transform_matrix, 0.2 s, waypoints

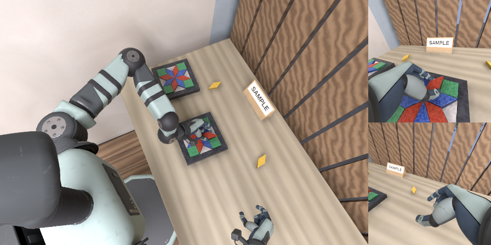R 410 -250 151, 15 62 -77, 97 -24 0, 28, tips 12 11 104, 12 67 106, 5 36 62, -8 34 55. L 479 53 50, 37 -56 -74, -84 -54 -1, 14, tips 12 -21 104, 13 -56 105, 5 -38 53, -9 -36 47. Base. Camera 234 -135 906, 21 31 -93, 83 -56 0
right matrix: 0.188 0.970 0.154 0.410 0.749 -0.243 0.617 -0.250 0.636 -0.001 -0.772 0.151; gripper: 0.028; thumb: 0.012 0.011 0.104; index: 0.012 0.067 0.106; middle: 0.005 0.036 0.062; ring: -0.008 0.034 0.055
left matrix: 0.402 -0.839 0.367 0.479 -0.627 -0.544 -0.558 0.053 0.668 -0.006 -0.745 0.050; gripper: 0.014; thumb: 0.012 -0.021 0.104; index: 0.013 -0.056 0.105; middle: 0.005 -0.038 0.053; ring: -0.009 -0.036 0.047
base: 0.000 0.000 0.000

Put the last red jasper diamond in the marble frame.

right matrix: 0.188 0.970 0.154 0.410 0.748 -0.243 0.617 -0.250 0.636 -0.001 -0.772 0.151; gripper: 0.029; middle: 0.005 0.036 0.061
left matrix: 0.403 -0.838 0.368 0.479 -0.627 -0.545 -0.556 0.053 0.667 -0.006 -0.745 0.046; gripper: 0.000; thumb: 0.014 -0.032 0.102; index: 0.014 -0.046 0.102
